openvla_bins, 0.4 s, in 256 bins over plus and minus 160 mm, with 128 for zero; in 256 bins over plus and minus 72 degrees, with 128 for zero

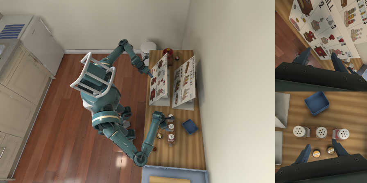R 227 266 1248, 41 47 78, 18 80 -57, 70. L 95 -145 1317, 52 41 75, 53 53 -66, 70. Base. Camera 2192, -10 -48 -87

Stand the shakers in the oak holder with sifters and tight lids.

85 141 182 113 78 91 163 128 128 128 128 128 128 161 128 128 128
